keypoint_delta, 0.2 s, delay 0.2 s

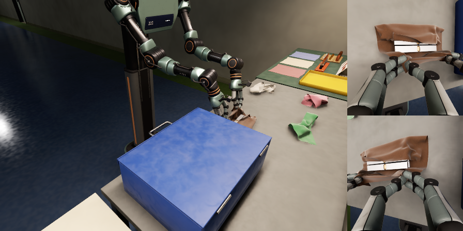R 266 565 878, 45 89 -4, -59 27 -76, 0, tips 0 -6 146, 12 4 147, -12 5 147. L 357 565 993, 6 88 -48, -67 -32 -67, 0, tips 0 5 146, 12 -5 147, -12 -6 147. Base. Camera 1458, 0 54 84, 100 0 0

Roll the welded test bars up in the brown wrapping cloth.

R507505494498501501498501501t500526484i500480489m500481490 L507505494498501502498501502t500474484i500521489m500519490 B540500501
